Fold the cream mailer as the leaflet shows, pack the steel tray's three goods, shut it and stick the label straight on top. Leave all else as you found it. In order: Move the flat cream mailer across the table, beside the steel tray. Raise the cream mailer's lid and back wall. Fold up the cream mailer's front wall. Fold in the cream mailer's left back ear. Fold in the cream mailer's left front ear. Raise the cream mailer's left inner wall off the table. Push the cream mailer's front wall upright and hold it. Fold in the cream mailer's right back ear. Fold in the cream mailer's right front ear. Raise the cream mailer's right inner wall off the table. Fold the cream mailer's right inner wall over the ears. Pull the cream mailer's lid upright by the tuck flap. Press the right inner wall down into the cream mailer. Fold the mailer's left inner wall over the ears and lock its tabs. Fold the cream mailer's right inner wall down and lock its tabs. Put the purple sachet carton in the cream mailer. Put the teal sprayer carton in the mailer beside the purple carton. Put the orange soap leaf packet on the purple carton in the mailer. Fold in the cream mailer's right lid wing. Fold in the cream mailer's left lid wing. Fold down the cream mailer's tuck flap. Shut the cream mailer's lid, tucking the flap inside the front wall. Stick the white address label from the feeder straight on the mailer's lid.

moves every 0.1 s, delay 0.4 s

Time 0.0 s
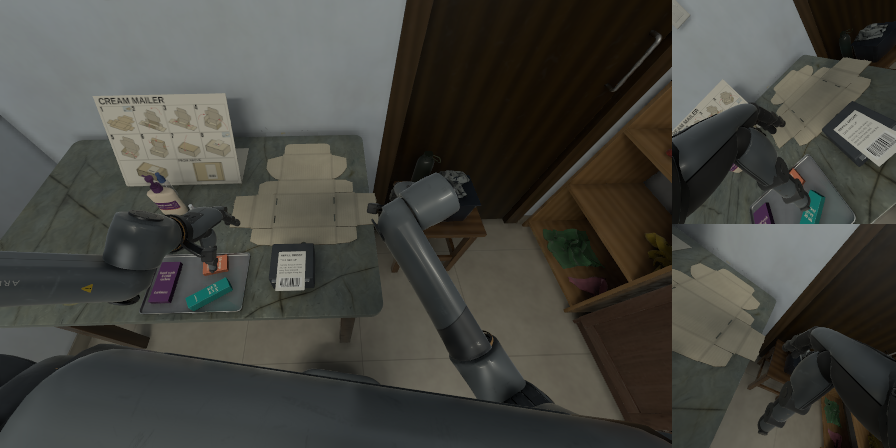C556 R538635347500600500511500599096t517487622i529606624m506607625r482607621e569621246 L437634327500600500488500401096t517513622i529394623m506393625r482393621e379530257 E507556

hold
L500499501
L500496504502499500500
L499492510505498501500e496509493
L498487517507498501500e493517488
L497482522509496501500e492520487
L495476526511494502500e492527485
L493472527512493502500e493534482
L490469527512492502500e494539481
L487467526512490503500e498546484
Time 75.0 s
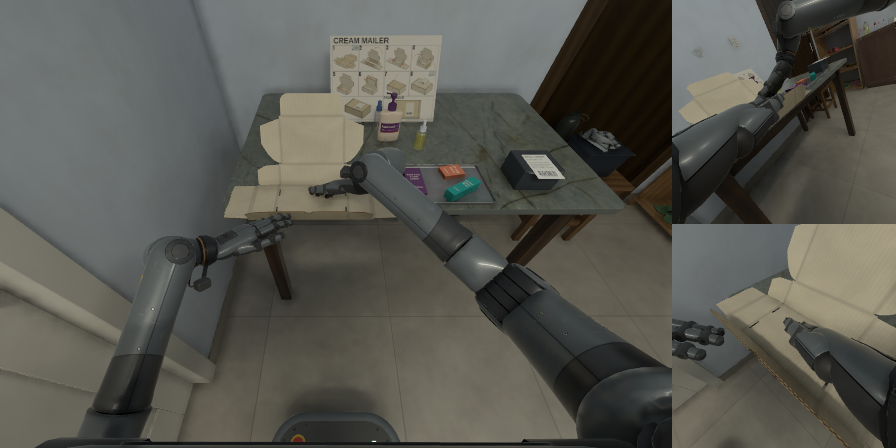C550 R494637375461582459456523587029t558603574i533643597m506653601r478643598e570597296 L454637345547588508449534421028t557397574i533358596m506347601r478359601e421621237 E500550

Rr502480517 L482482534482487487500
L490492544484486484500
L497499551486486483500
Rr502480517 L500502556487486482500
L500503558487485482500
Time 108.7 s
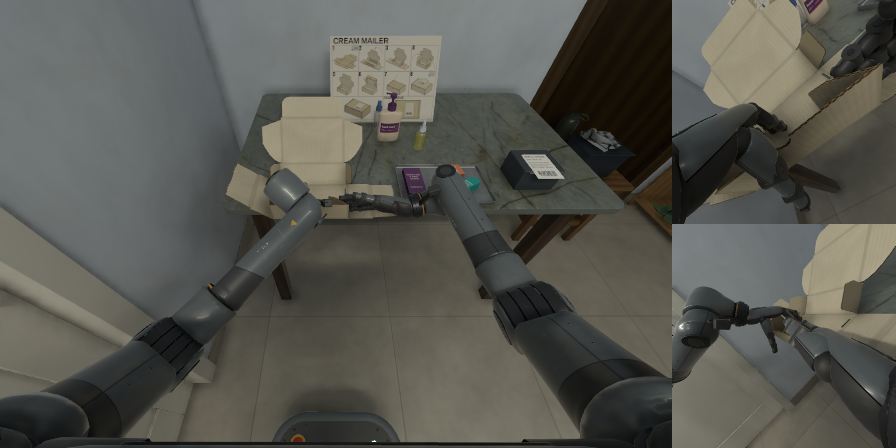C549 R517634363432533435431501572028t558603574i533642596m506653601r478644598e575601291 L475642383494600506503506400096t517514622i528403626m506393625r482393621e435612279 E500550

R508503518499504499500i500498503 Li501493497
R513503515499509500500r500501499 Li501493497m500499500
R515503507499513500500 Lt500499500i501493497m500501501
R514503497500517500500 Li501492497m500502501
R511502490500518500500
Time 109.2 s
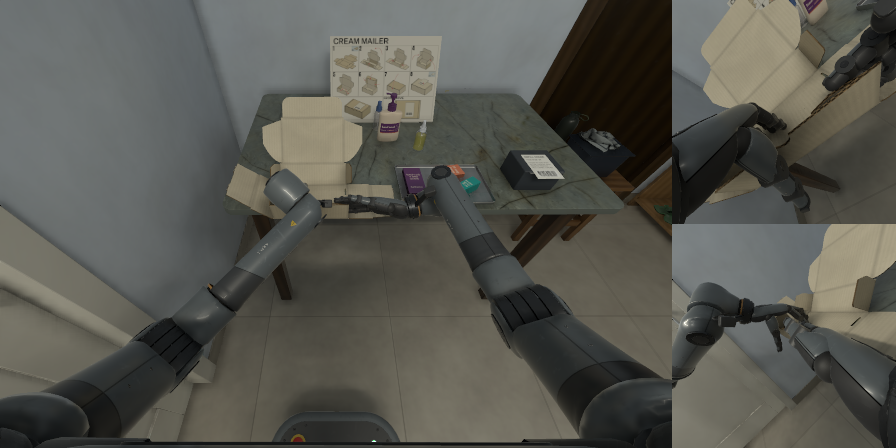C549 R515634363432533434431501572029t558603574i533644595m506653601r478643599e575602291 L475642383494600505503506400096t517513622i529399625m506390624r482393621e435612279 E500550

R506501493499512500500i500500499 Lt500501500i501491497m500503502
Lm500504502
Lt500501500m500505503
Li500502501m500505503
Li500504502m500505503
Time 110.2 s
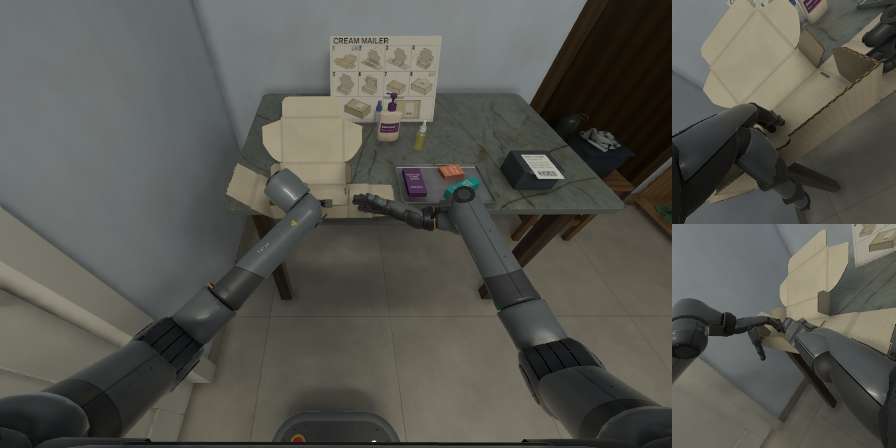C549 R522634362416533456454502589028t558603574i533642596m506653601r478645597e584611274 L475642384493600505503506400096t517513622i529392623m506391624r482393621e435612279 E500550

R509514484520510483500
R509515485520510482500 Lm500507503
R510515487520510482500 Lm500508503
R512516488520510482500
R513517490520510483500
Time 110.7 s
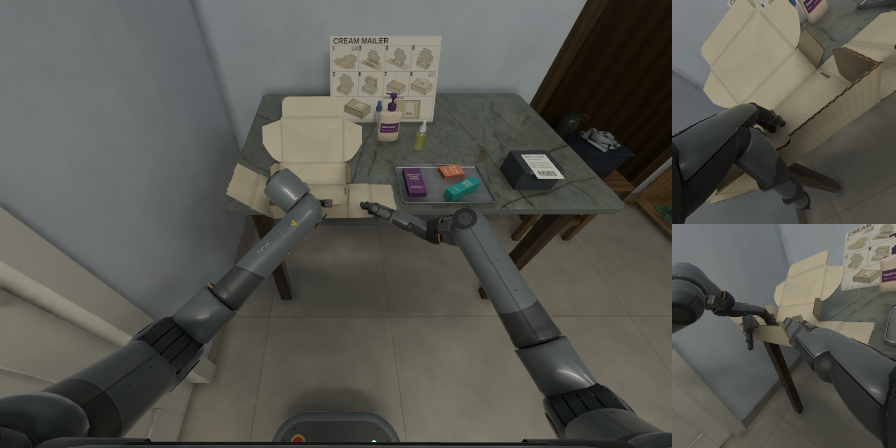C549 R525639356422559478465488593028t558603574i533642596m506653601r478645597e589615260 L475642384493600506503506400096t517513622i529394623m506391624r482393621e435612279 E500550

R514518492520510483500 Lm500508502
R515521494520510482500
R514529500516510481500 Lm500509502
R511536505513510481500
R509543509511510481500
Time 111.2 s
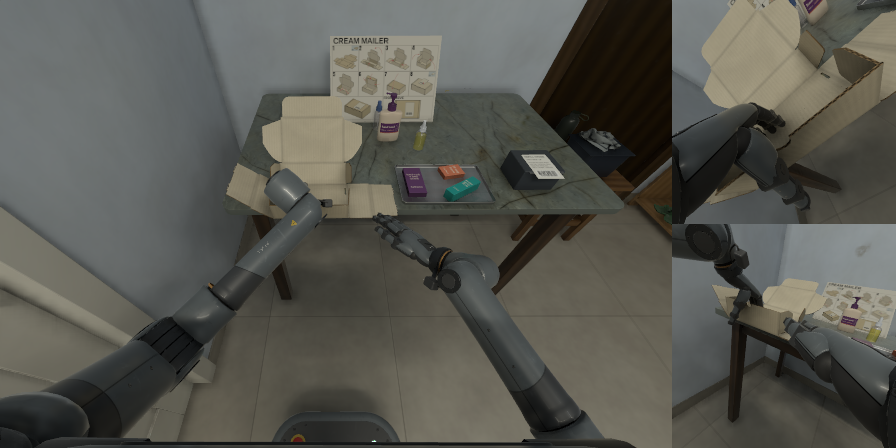C549 R534649349449583524475459588028t558603574i533642596m506653601r478645597e587618231 L475642384493600506503506400096t517513622i529394623m506391625r482393621e435612279 E500550

R507546512508509481500 Lm500509503
R504535517505506487500
R502520523503504493500 Lm500510503
R501509528
R500501529499501499500
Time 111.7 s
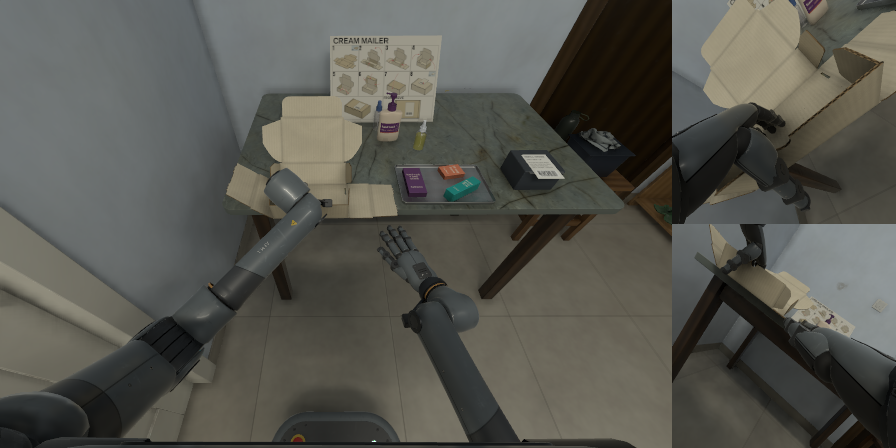C549 R541666351482584551473446580028t558603574i533642596m506653601r478645597e570622221 L475642384493600506503506400096t517513622i529394623m506392624r482393621e435612279 E500550

R499492521
R500484513500500498500 Lm500511503
R504480508501499493500
R508478507501499486500
R511478510503498480500
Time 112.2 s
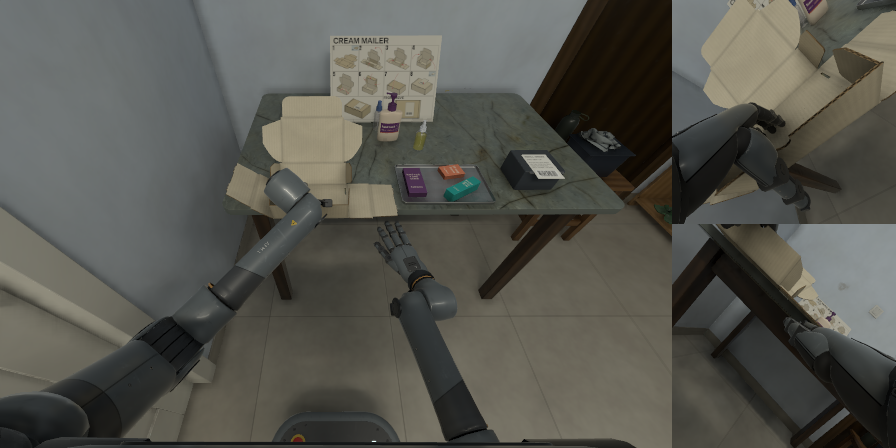C549 R542671363493583555472446579028t558603574i533642596m506653601r478645597e559625232 L475642384493600506503506400096t517513622i529394623m506392624r482393621e435612279 E500550

R511479517504497477500
R508481526504496480500 Lt501499500
R504482531503494488500m500501498 Lm500512503
R498480529500489499500
R493481524496484508500 Lt500499500
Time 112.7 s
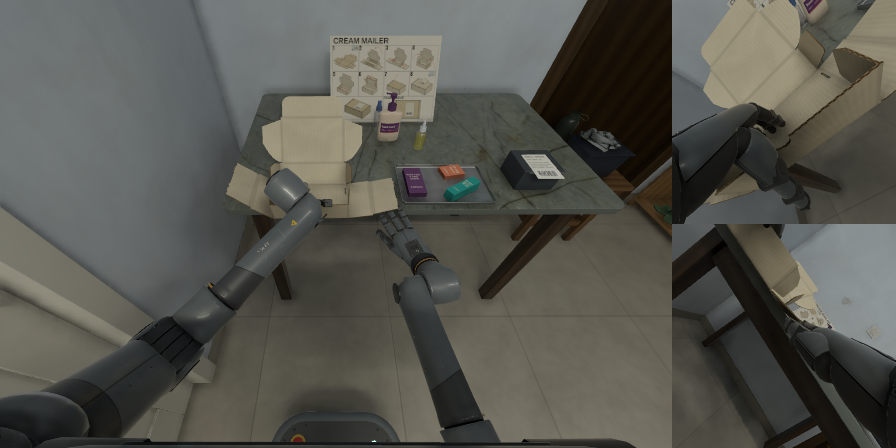C549 R547658369515579559455452575028t558603574i533642596m506652602r478645597e557625236 L475642384493600506503506400096t517513622i529394623m506392624r482393621e436612279 E500550

R490483517493481513500
R488485511490481516500
R486487508488482516500m500500501 Lt499499500
R487490506488484515500i500502498e542458536
R487490506487485515500m500499501e517473531
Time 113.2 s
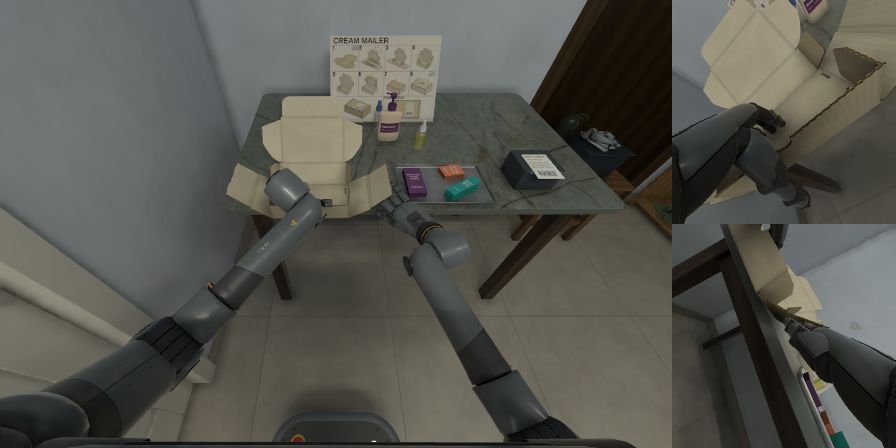C549 R546647382501580560438453563028t558603574i533641597m506653600r478645597e582619253 L475642384493600506503506400096t518511622i529394623m506392624r482393621e435612279 E500550

R480487506484484516500e497485532 Lt500499501m500512504
R474484506483483515500i500502498
R471487506484484513500i500501499 Lt500498500
R474491506487487510500i500501499 Lm500512503
R485497504492493505500i500501499
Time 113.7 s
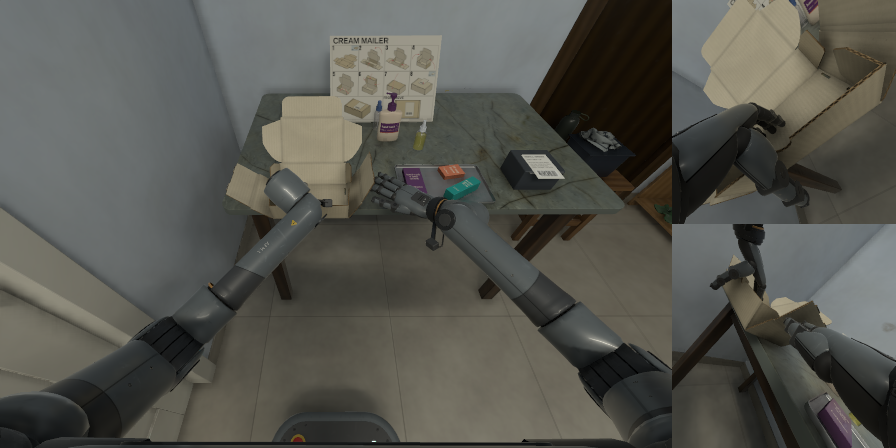C549 R538641385467586538434450556028t558603574i533641597m506653602r478645597e600603269 L475642384493600506503506400096t517510622i529394623m506392624r482393621e435612279 E500550

R500503501499500499500 Lt500502499m500512502
R519510496508507494500 Lt500503500
R532517492513513490500 Lt500504500
R531522486512518488500
R524523481509520489500
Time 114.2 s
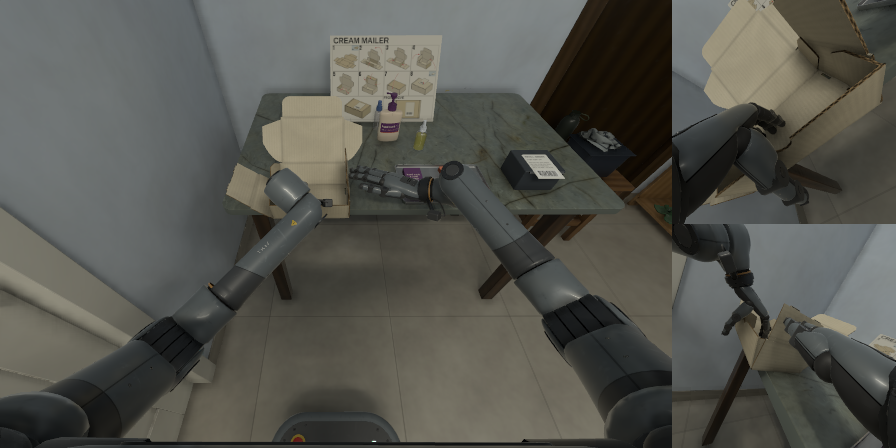C550 R527635385448584512431450552029t558603574i533643595m506653601r478645597e592599284 L475642384493600506503506400096t517509622i529394623m506393625r482393621e436612279 E500550

R514520479507519491500i500500501e498524452
R509517480506517493500e472538450
R508511475502515496500i500499501e464536449
R507503466498512500500
R505497459496510503500
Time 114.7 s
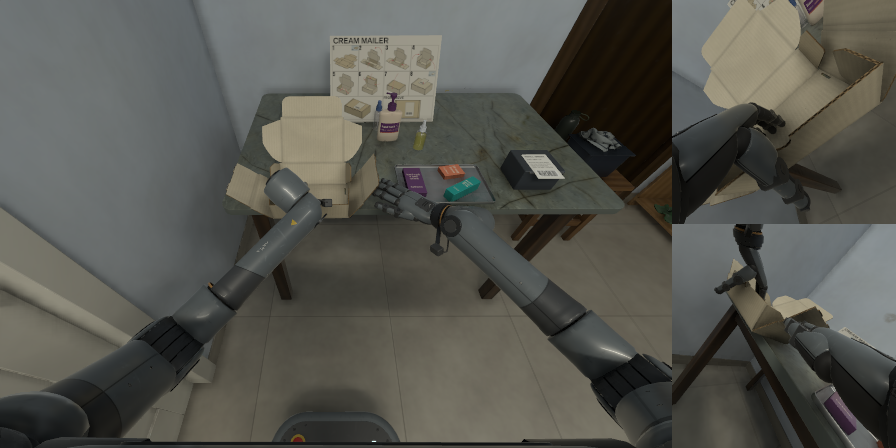C549 R542644378471587539438452562029t558603574i533643596m506653601r478645597e602603266 L475642384493600506503506400096t517513622i529394623m506393625r482393621e435612279 E500550

R503494457495509505500
R499489462495508504500
R495483469495507503500
R491473480495505502500 Lm500512502
R487463492495504500500
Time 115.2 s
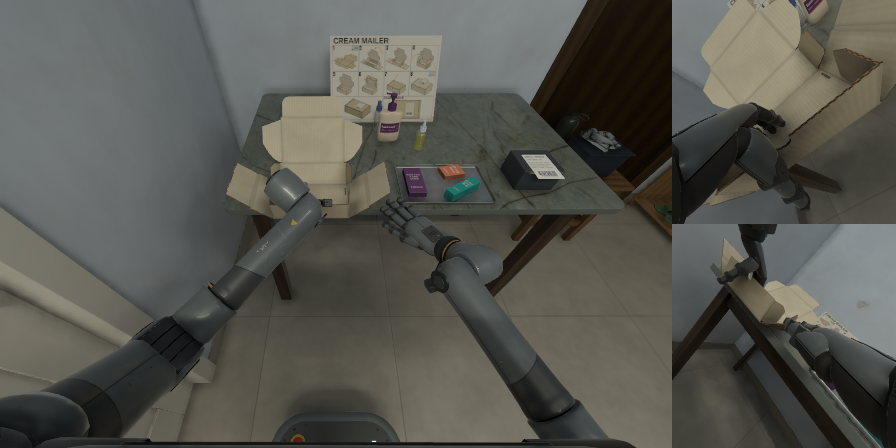C549 R546646360481588544454453575028t558603574i533642597m506653601r478645597e590617238 L475642384493600506503506400096t517513622i529394623m506393625r482393621e435612279 E500550

R484457499495503498500
R482457501496502498500
R487469501497501499500
R494486501
hold
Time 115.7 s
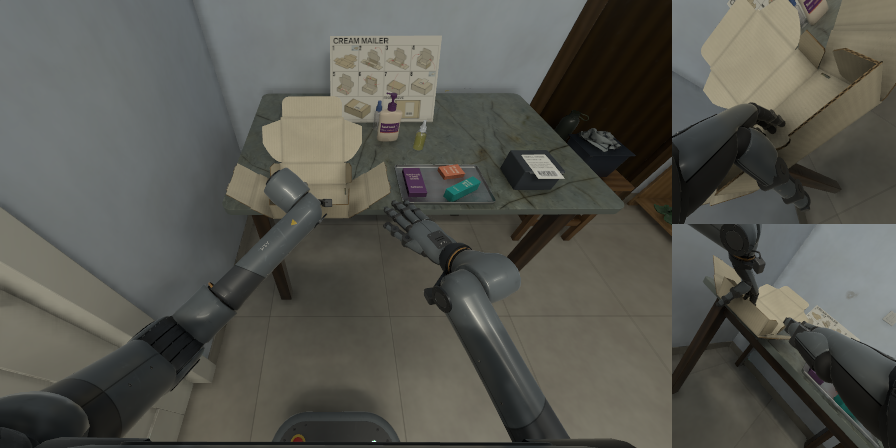C549 R540629346483591538463458583028t558603574i533643597m506653601r478645597e581620227 L475642384493600506503506400096t517513622i529394623m506393624r482393621e435612279 E500550

hold
Lm500513503
L498514498
L498511498
L501510502
L506511509m500513503
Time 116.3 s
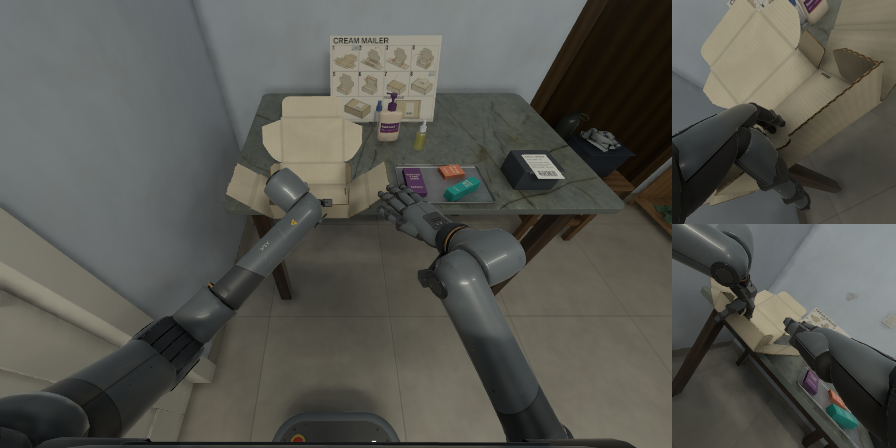C549 R537620346484592536463461584028t558603574i533643597m506653601r478645597e580621232 L475642384493600506503506400096t517513622i529394623m506393624r482393621e435612279 E500550

L511511513
L514511515m500506503
L515512516m500501502
R501502503 L515511517m500497502
L514511517t500499500m500493501
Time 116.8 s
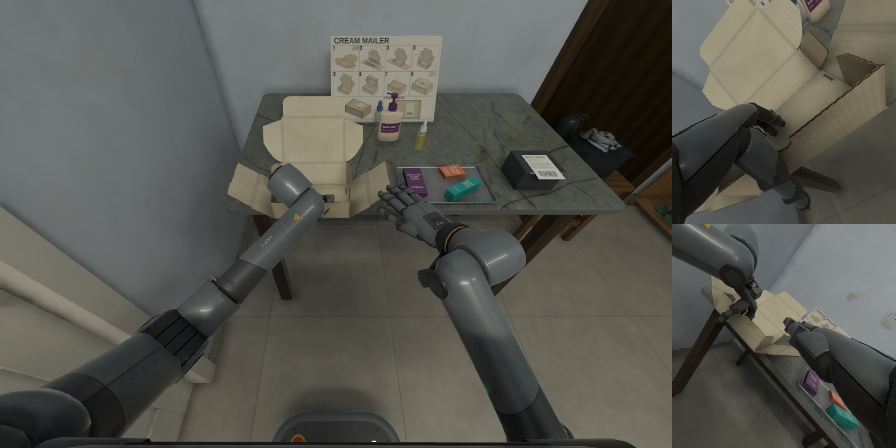C549 R537620346485592536463461584028t558603574i533643597m506653601r478645597e580621232 L477641388493600504504505400096t517513622i529394623m506402625r482393621e439609283 E500550

L513511517m500490500
L513511517m500488500
L512510517m500488499
L508509512m500489499
L503509505m500491499
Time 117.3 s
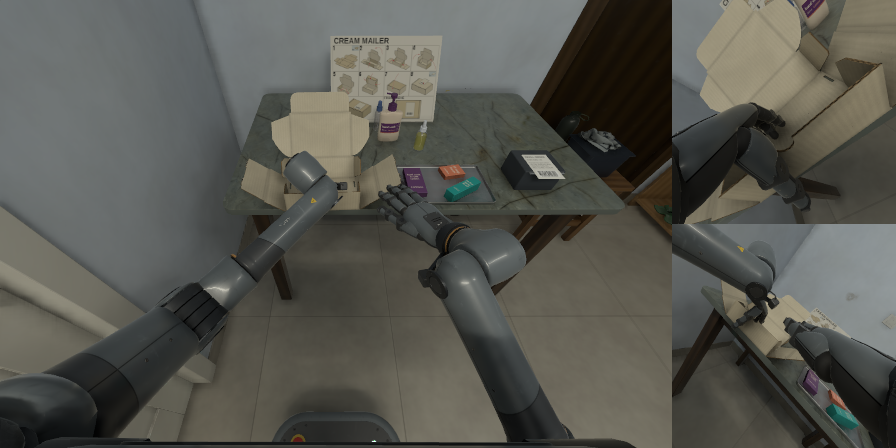C549 R537620346484592536463461584028t558603574i533643597m506653601r478645597e580621232 L484641397492600503504503400096t517514621i529394623m506403626r482393621e446603292 E500550

hold
R499501501 Lm500496500
hold
Lm500501500
Li500501501m500503501
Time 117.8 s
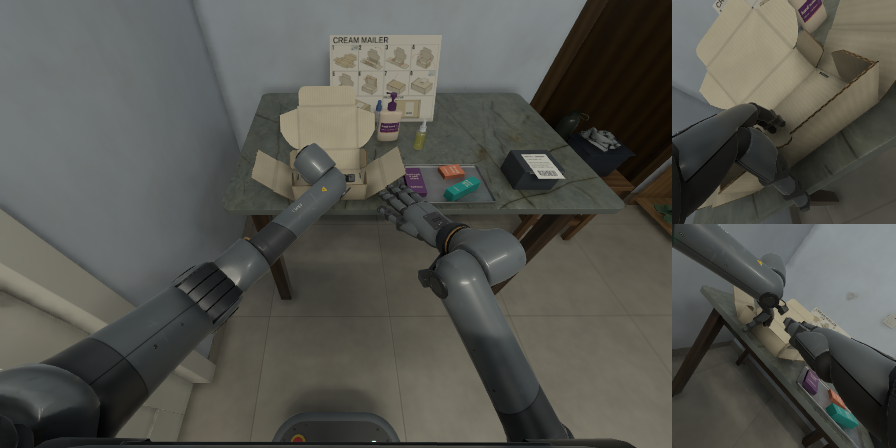C550 R537620346484592536463461584028t558603574i533643597m506653601r478645597e580621231 L488641401493600502503502400096t517513622i529394623m506391625r482393621e451598296 E500550

Lm500505501
Lm500506502
Lt499502499m500507502
Lt499504498m500509502
Lt499505498i500501500m500510502
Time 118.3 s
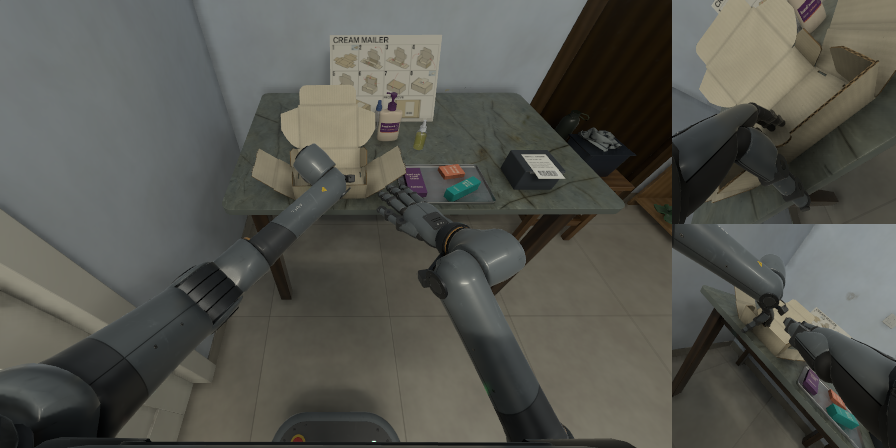C550 R537620346484592536463461584028t558603574i533643597m506653601r478645597e580621231 L488642401493600502503502400096t517513622i529393623m506386623r482393621e451598295 E500550

L499506497t500501500m500511502 B501500500
L499506495t500498501i500501500m500511502 B503500500
L499507494m500511502 B504500500
L499507494t500497501m500511502 B505500500
L498507492i500502500 B506500500
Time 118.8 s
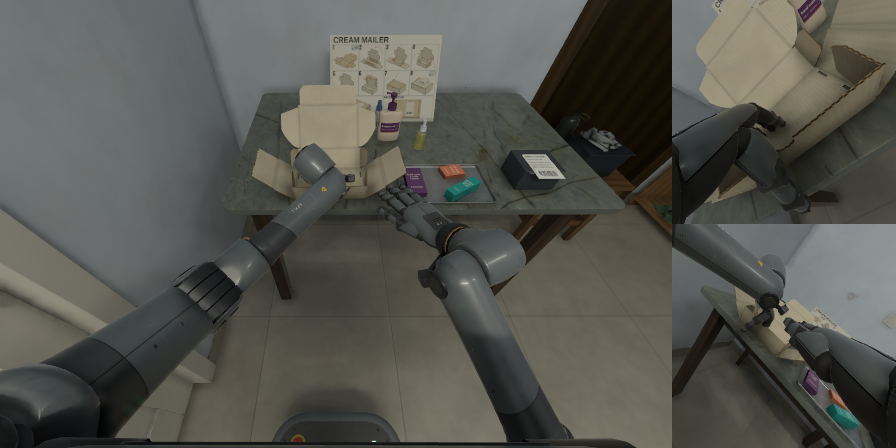C550 R537620346484592536463461584028t558603574i533643597m506653601r478645597e580621231 L488642401493600502503502400096t516516620i529394623m506388624r482393621e451598295 E500550

L498507491t500498501i500501500m500511503 B508500500
L498507489 B509500500
L499507489m500511502 B509500500
L499508488i500499500m500511502 B510500500
L498508486t501499500i500498500 B512500500
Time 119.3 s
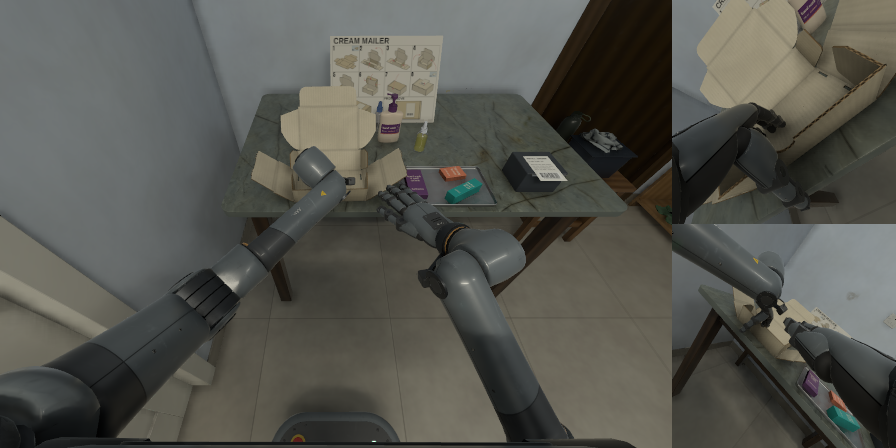C550 R537620346484592536463461584028t558603574i533643597m506653601r478645597e580621230 L488642398493600502503503400096t517513622i529396623m506391624r482393621e450600293 E500550

L498507485t501500500i500499500 B513500500
L499508485 B513500500
L499508484 B514500500
L499508483 B514500500
L499508484 B515500500
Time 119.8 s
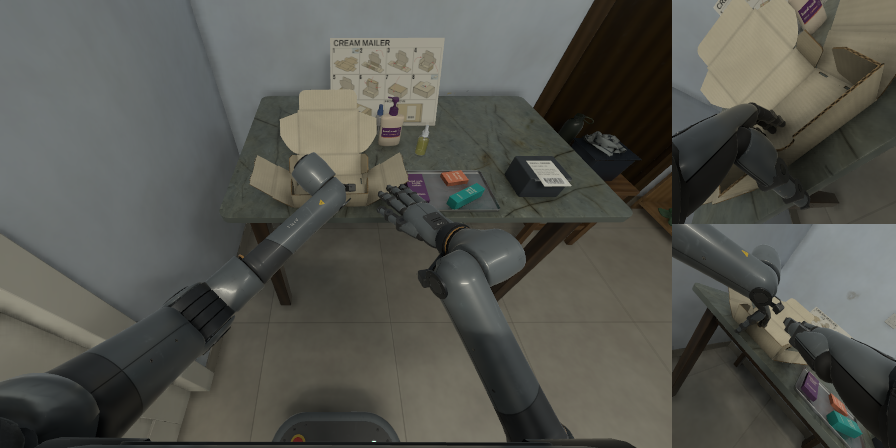C550 R537620346484592536463461584028t558603574i533643597m506653601r478645597e580621230 L488642393493600503503503400096t517511622i529394623m506393624r482393621e447604289 E500550

L499508482t499500499 B516500499
L499508482 B516500499
L499508482m500508502 B516500500
L499508481t500499501 B517500500
L499508481t500500501 B517500500
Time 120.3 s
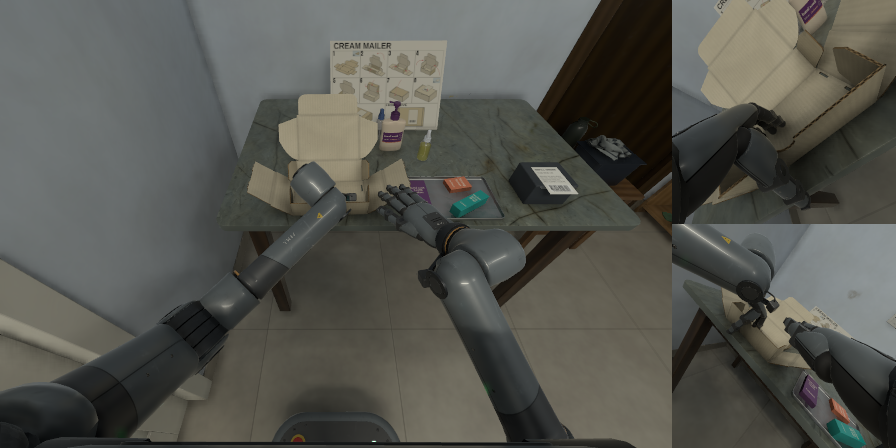C550 R537620346484592536463461584028t558603574i533643597m506653601r478645597e580621230 L488642385493600503503503400096t517512622i529394623m506394625r482393621e445609283 E500550

L499508482 B516500500
L499508482m500507502 B516500500
L499508482 B517500500
L499508482e494504491 B517500500
L500508483t501500500 B516500500
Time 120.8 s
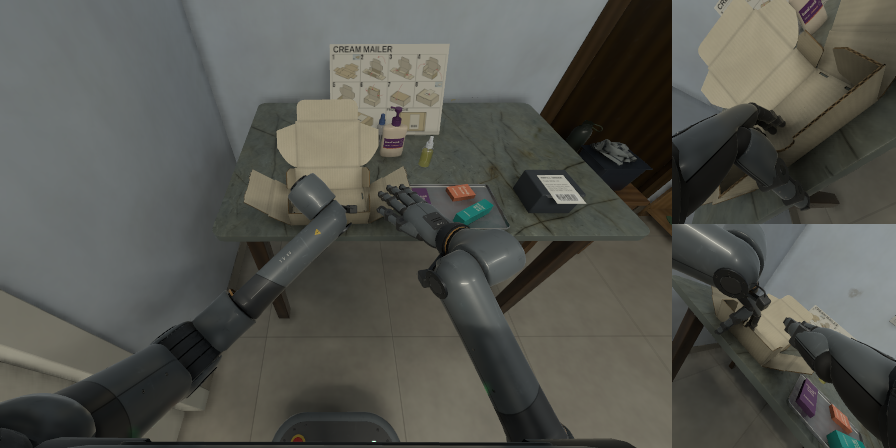C550 R537620346484592536463461584028t558603574i533643597m506653601r478645597e580621230 L488641376493600503503503400096t517513622i529394623m506394625r482393621e443613276 E500550

L499508483m500506501 B515500500
L499508483m500505501 B515500500
L499508483 B515500500
L499508485m500505501 B514500500
L499508485 B513500500
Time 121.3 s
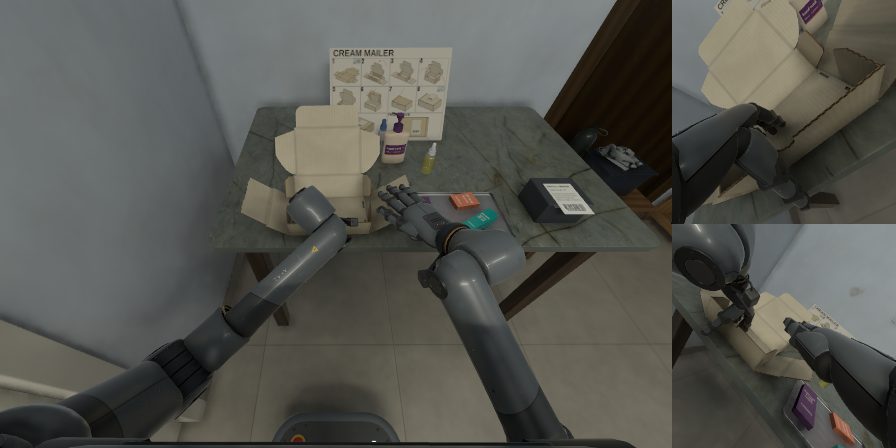C550 R537620346484592536463461584028t558603574i533643597m506653601r478645597e580621231 L488642366493600503503503400096t517513622i529394623m506394625r482393621e440617270 E500550

R500500501 L500508486 B512500500
L500507487t499500500m500504502 B512500500
L499507488 B511500500
L499507490 B509500500
L499508491m500503501 B508500500
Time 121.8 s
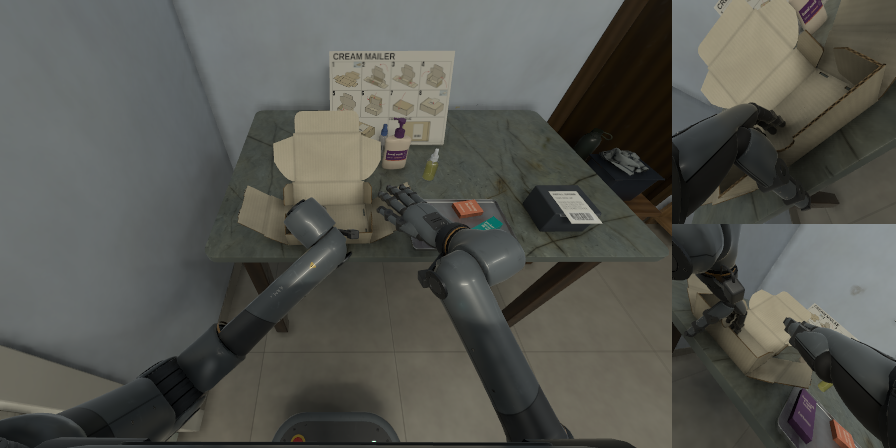C550 R537620346484592536463461584028t558603574i533643597m506653601r478645597e580621230 L488642359493600503503503400096t517513622i529394623m506394624r482393621e438619265 E500550

L499508491 B508500500
L499508492t500499500 B507500500
L499508494m500503501 B505500500
L499508495m500502501 B504500500
Lm500501501
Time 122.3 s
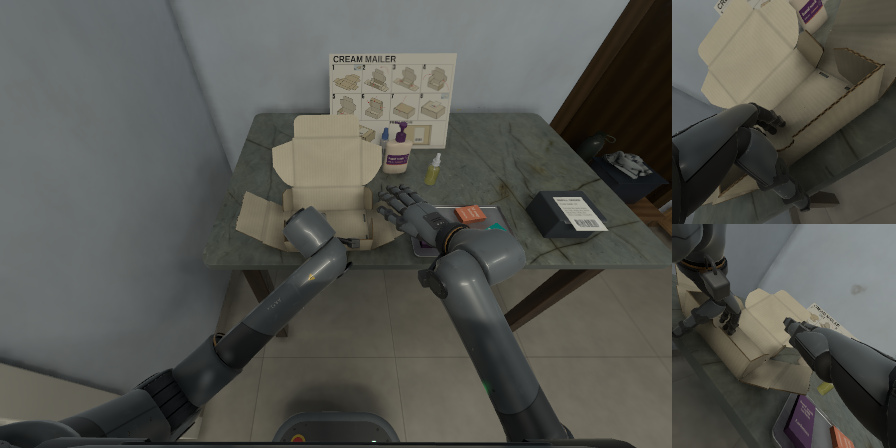C550 R537620346484592536463461584028t558603574i533643597m506653601r478645597e580621231 L488642354493600503503503400096t517513622i529394623m506394625r482393621e437620261 E500550

L499507498
hold
Lm500501502
hold
hold
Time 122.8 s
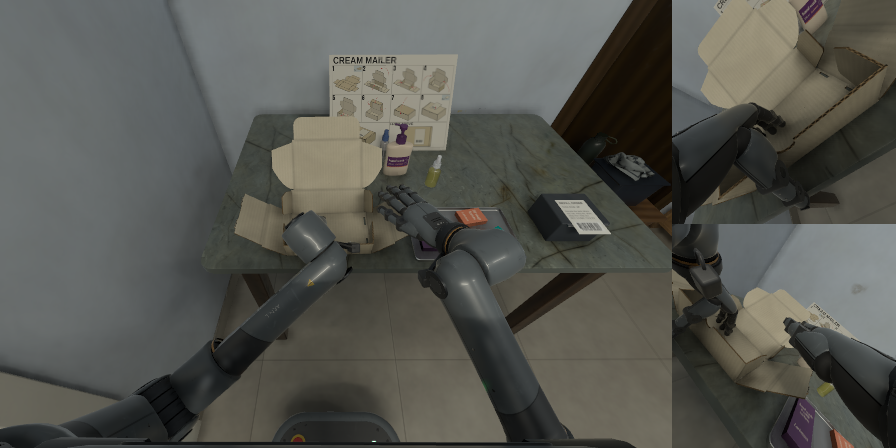C550 R537620346484592536463461584028t558603574i533643597m506653601r478645597e580621231 L488642352493600503503503400096t517512622i529394623m506394624r482393621e437621260 E500550

L500501501500500500500
hold
Lm500501500
Lt500501500
Lm500500499
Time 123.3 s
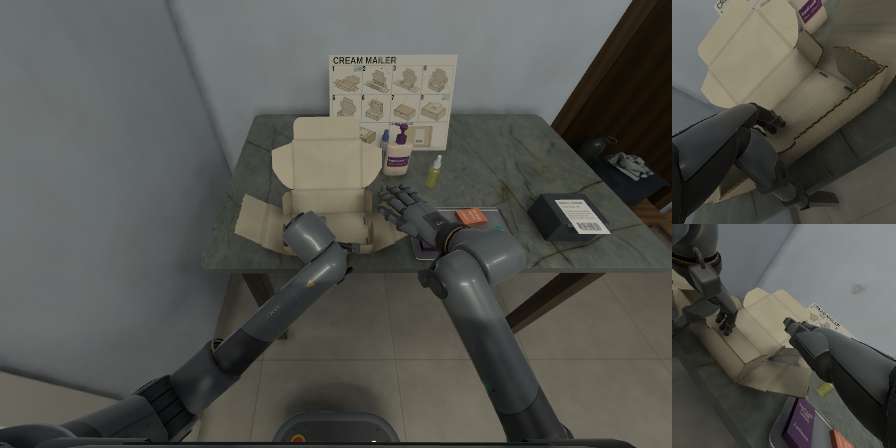C550 R537620346484592536463461584028t558603574i533643597m506653601r478645597e580621231 L488642351493600503503503400096t517512622i529394623m506393625r482393621e437621260 E500550

hold
Lt501499500m500500499
hold
hold
hold
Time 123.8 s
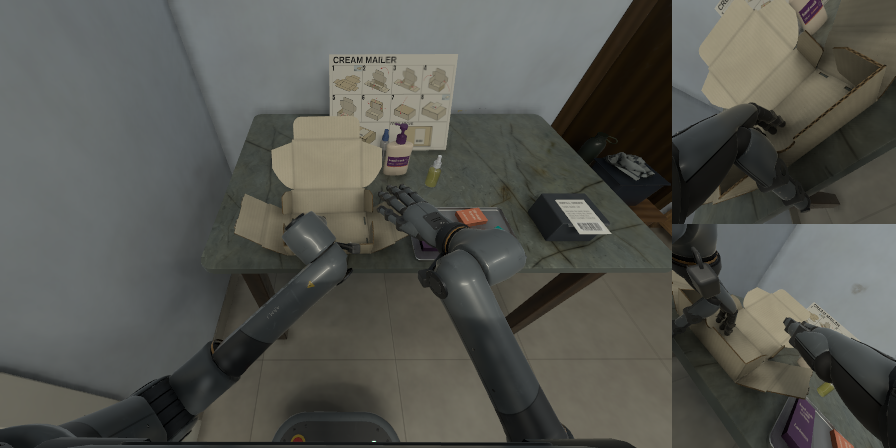C550 R537620346484592536463461585028t558603574i533643597m506653601r478645597e580621231 L488642351493600504503504400096t517514621i529394623m506394625r482393621e437621259 E500550

Lm500500501
Lt499489503i499508502m500505501r500504500
L500501502t499483502i499514501m500511500r501510500
L500501503t499490502i499515501m500512500r501512500
L499501502t500501500i499512500m500512500r501512500
L499502502i499506500m500512500r501512500
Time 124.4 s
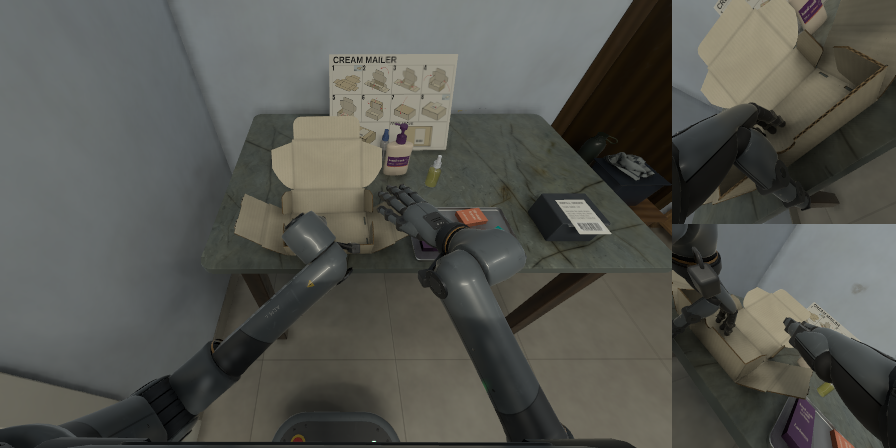C550 R537620346484592536463461585028t558603574i533643597m506653601r478645597e580621231 L488642351493600503503503400096t517513621i529394623m506393624r482393621e437621259 E500550

L499502502i499506500m500510500r500505500
L499502502i499506500m500505500r500505500
L499502503t500497501i500503501m500499500r500505500
L500502503t500492502i500504501m500499500
L500503502t500488502i500505501
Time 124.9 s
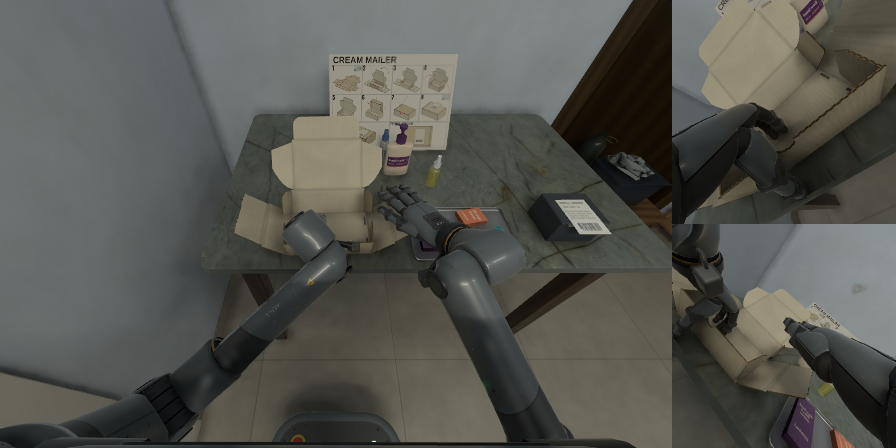C550 R537620346484592536463461585028t558603574i533643597m506653601r478645597e580621231 L488641352493600504503504400079t517505624i528409624m506409625r484410621e437621260 E500550

L499503502i500504500m500501500
L499503503t500493500m500502500
L499503503i500503500r500501500
L499503502t500497500i500503500m500503500r500502500
L499503502t500496500i500504500m500503500r500503500
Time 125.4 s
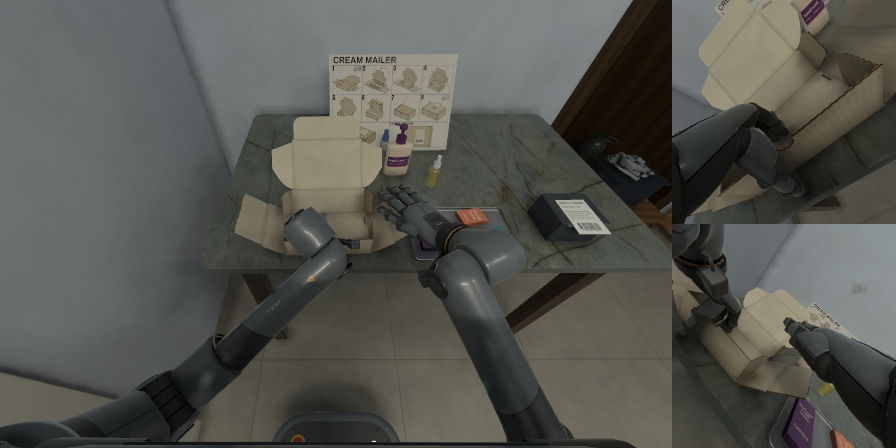C550 R537620346484592536463461584028t558603574i533643597m506653601r478645597e580621231 L488641354493600504503504400067t517497625i527414625m506413625r484417621e437620261 E500550

L499503503m500503500r500503500e497498505
L499503503t500497499i500504499r500503500e494497507
L499503503t500497499i500504499m500503499r500503500
L499503503t500496499i500504500m500503500r500503500
Lt501494499i500505500m500505500r500505500
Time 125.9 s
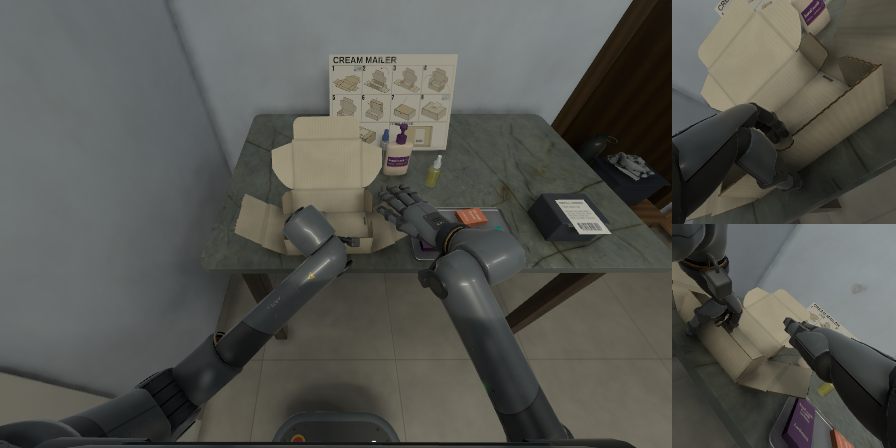C550 R537620346484592536463461584028t558603574i533643597m506653601r478645597e580621231 L488641355493600504503504400058t517492625i527418625m506416625r484418621e437620262 E500550

Lt501496499m500504500r500505500
Lt500497500m500504500r500505500
Lt500498500m500502500
Lt500499500i500503500r500502500
Rt501500500r500501498
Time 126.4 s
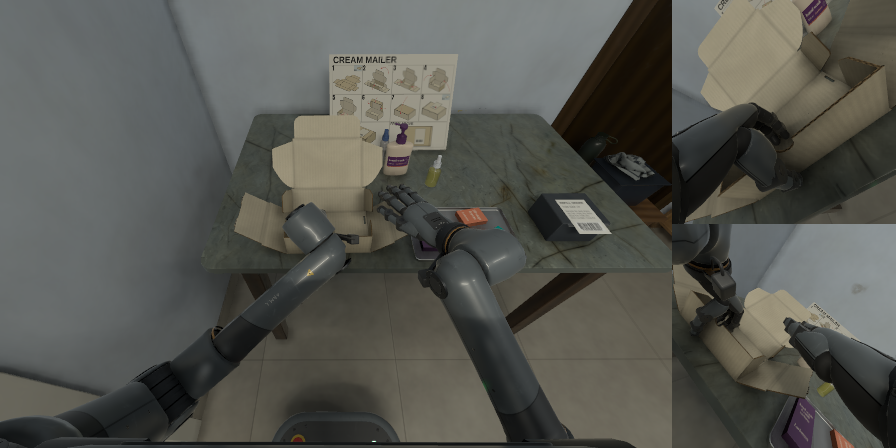C550 R537620346484592536463461585028t558603574i533643597m506653601r478645597e580621231 L488641356493600504503504400052t517490624i526421624m506421624r485423621e436619264 E500550

Rt514488507i499494507m500496504r500501499 Lm500499500
Rt523462524i498486514m500484513r501494506
Rt509432541i497471523m500474518r502485514
Rt471413543i497471519m500464517r503472519
Rt439419526m500473511r503476515
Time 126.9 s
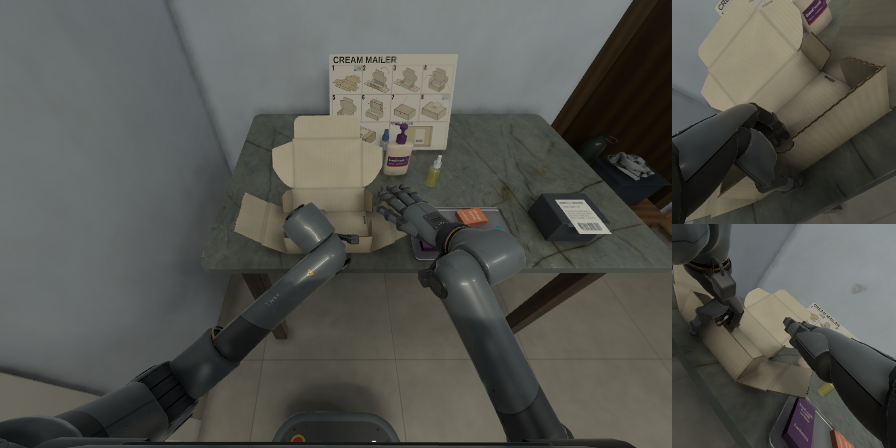C550 R537620346484592536463461585028t559603574i533642597m506653601r478644598e580621231 L488641356493600504503504400051t517491624i526422624m506425624r485429621e436619264 E500550

Rt448450509i499490505m500482505r502482509
Rt471475497m500492501r501489504
Rt490491497
Lt500499500
Li500502500
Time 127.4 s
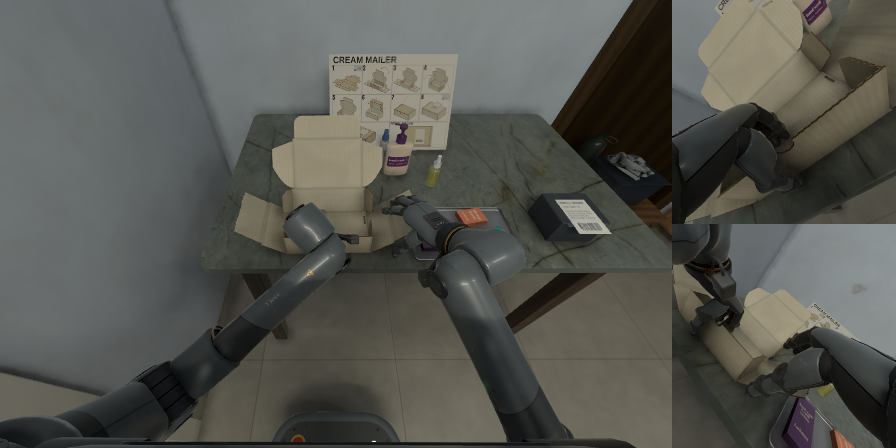C550 R537620346484592536463461584096t527496625i529608622m506611625r481614619e580621231 L488641356493600504503504400052t517491624i526422624m506424624r485429621e436619264 E500550

Rt499499500r500499500 Lt501500500
hold
hold
R513495507502492502500t500506501i499492501m500496500r500496500 L500504499
R527489513505484504500t500511501i499486501m500490500r501490500
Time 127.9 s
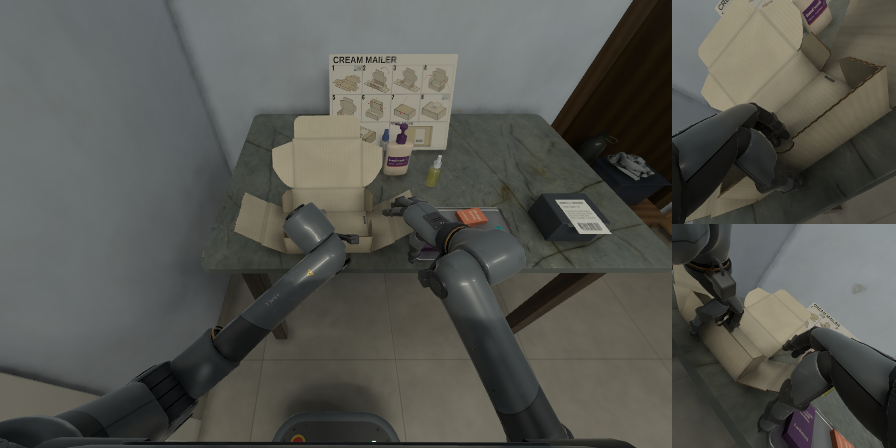C550 R537620346484592536463461585096t518487622i529606623m506607624r482608621e580621231 L488641356493600504503504400052t517491624i526422624m506424624r485429621e436619264 E500550

R533485516506481504500t500512501i499486501m500487500r501488500 L500505500
R532485517506481504500t499513500i499488500m500488500r501488500 L500506500t499500500
R530485518506481505500t499514500i499488500m500488500r501488500e535476519 Li500501500
R530487518505481505500t500513500i499488500m500488500r501488500e523481522
R526492516504481504500t500506500i500495500m500488500r501488500e514486526
